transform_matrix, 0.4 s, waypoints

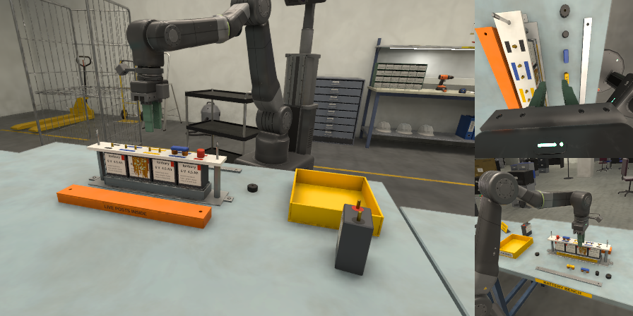R 610 -58 150, 0 0 -100, -92 -40 0, 31. Base. Camera 1039 566 321, -75 -58 -33, -62 78 3
matrix: 0.401 -0.916 -0.002 0.610 -0.916 -0.401 -0.003 -0.058 0.002 0.003 -1.000 0.150; gripper: 0.031
base: 0.000 0.000 0.000

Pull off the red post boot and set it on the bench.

matrix: 0.401 -0.916 -0.003 0.611 -0.916 -0.401 0.000 0.091 -0.001 0.002 -1.000 0.149
